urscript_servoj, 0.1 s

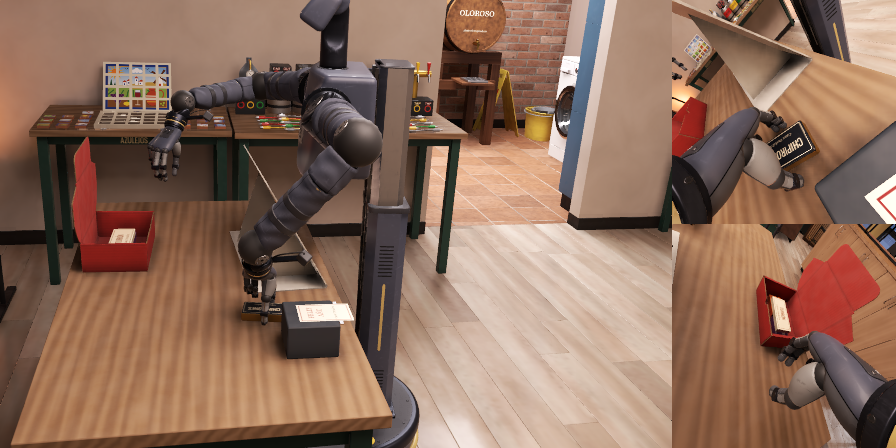R joints 72 61 -80 106 93 -52 -22, 507 -198 154, 0 0 -100, 46 89 0, 41, tips 15 19 124, 24 74 125, 6 75 125, -10 40 66, -21 39 60. L joints 44 101 -95 113 129 -45 -117, 207 403 20, 0 0 -100, 8 100 0, 81, tips 15 0 124, 24 -95 126, 6 -97 125, -10 -40 66, -21 -39 59. Torso joints 683. Base. Camera 197 1906 790, -9 -93 -35, -100 7 5
servoj([1.2560, 1.0616, -1.4038, 1.8572, 1.6298, -0.9003, -0.3901]) # right
rq_move(147) # right
set_thumb([0.015, 0.019, 0.124]) # right
set_index([0.024, 0.074, 0.125]) # right
set_middle([0.006, 0.075, 0.125]) # right
set_ring([-0.010, 0.040, 0.066]) # right
set_little([-0.021, 0.039, 0.060]) # right
servoj([0.7598, 1.7658, -1.6576, 1.9800, 2.2594, -0.7864, -2.0497]) # left
rq_move(40) # left
set_thumb([0.015, 0.000, 0.124]) # left
set_index([0.024, -0.095, 0.126]) # left
set_middle([0.006, -0.097, 0.125]) # left
set_ring([-0.010, -0.040, 0.066]) # left
set_little([-0.021, -0.039, 0.059]) # left
set_torso([0.683])
set_base([0.000, 0.000, 0.0000])

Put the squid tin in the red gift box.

set_index([0.024, 0.075, 0.125]) # right
servoj([0.7585, 1.7639, -1.6594, 1.9784, 2.2596, -0.7822, -2.0516]) # left
rq_move(61) # left
set_thumb([0.015, -0.005, 0.124]) # left
set_index([0.024, -0.093, 0.126]) # left
set_middle([0.006, -0.092, 0.125]) # left
set_ring([-0.010, -0.041, 0.065]) # left
